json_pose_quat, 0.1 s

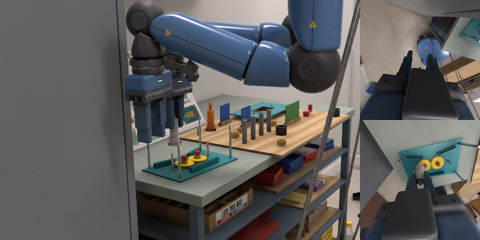R 480 30 123, 0 0 -100, -23 -97 0, 21. L 371 289 173, 0 0 -100, 0 -100 0, 39. Base. Camera -204 1116 451, 51 -83 -24, -86 -51 -4
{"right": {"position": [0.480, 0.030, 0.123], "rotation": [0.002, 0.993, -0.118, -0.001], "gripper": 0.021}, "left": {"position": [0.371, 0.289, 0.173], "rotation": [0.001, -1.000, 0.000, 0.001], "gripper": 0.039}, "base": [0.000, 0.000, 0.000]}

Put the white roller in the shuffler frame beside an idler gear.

{"right": {"position": [0.472, 0.055, 0.117], "rotation": [0.001, 0.994, -0.114, -0.001], "gripper": 0.016}, "left": {"position": [0.370, 0.289, 0.173]}}
